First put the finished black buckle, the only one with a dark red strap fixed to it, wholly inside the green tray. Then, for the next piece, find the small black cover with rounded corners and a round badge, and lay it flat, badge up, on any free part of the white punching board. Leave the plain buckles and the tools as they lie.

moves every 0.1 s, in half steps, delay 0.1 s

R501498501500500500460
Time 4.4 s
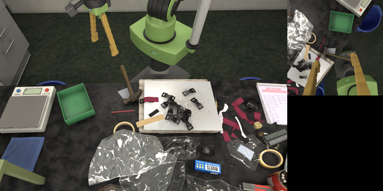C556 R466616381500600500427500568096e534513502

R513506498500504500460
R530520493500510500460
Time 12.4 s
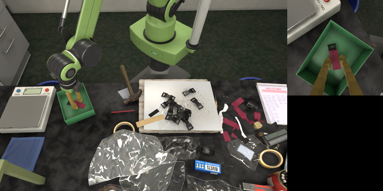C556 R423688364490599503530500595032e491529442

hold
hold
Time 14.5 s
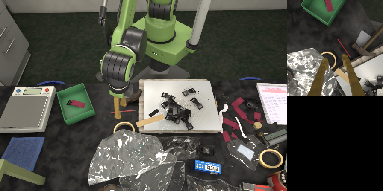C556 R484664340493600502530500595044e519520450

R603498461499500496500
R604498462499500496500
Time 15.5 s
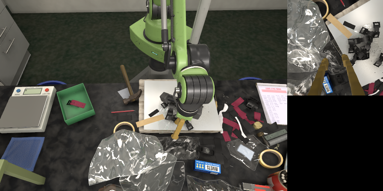C556 R538664319497600501529500596044e534526436

R603510463499500496500
R597524464499500496500
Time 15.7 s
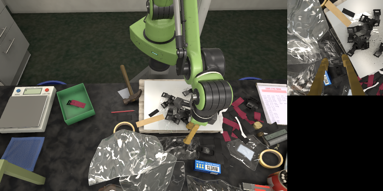C556 R549665315498600500529500596044e538528432

R587536468
R568538477
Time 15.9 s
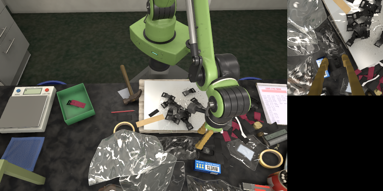C556 R559668311499600500529500596044e542531427

R549532484
R525518491
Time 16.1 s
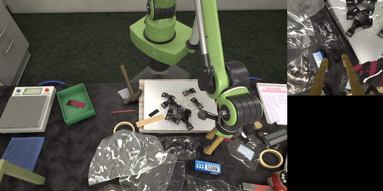C556 R566672308499600500529500596044e544534423

hold
hold
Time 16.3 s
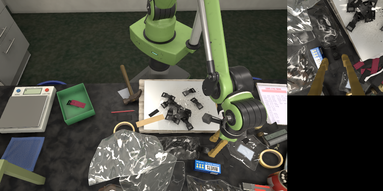C556 R568674307499600500529500596044e545534422

hold
R501498501
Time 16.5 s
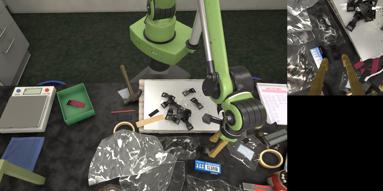C556 R568674307500600500529500596044e544534423

R501506501500500503500
R501522504503500511500
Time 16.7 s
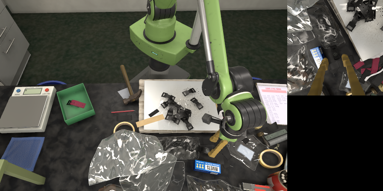C556 R568675307499600500529500596044e545535422

R503536506506498517500
R501544504507498521500
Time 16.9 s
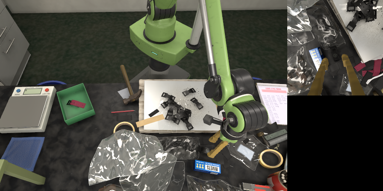C556 R568679308493600502529500596044e547537419

R500544503506498520500
R501540501
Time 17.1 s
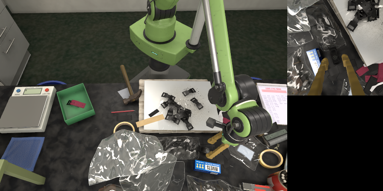C556 R568684308485599504528500596044e550540416

R501530501501500504500
R501520501
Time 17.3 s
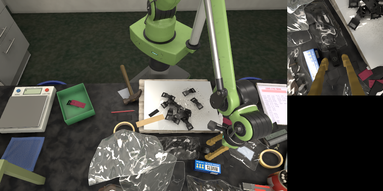C556 R567687308484599505528500596044e551542414

R501512501
hold
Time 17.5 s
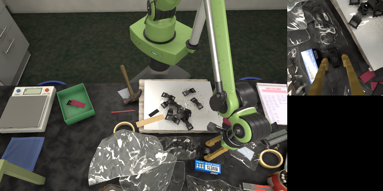C556 R567689308484599505528500596044e551543413

hold
R501500501499500501476
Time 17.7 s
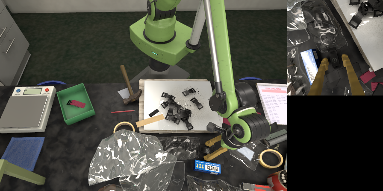C556 R567689308484599505528500596044e551543413

hold
hold
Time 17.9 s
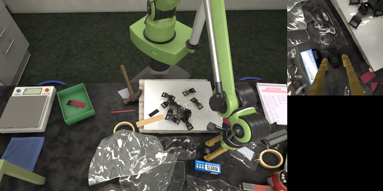C556 R567689308483598505528500596038e551543413

hold
hold
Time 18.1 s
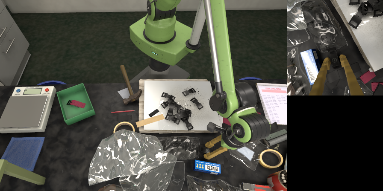C556 R567689308483598505528500596023e551543413

R503498500
R503496500
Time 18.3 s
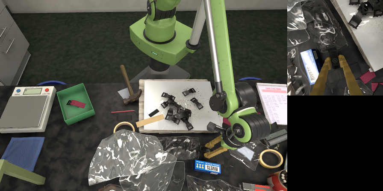C556 R568689308483598505528500596021e551543413

R501484501
R501468501
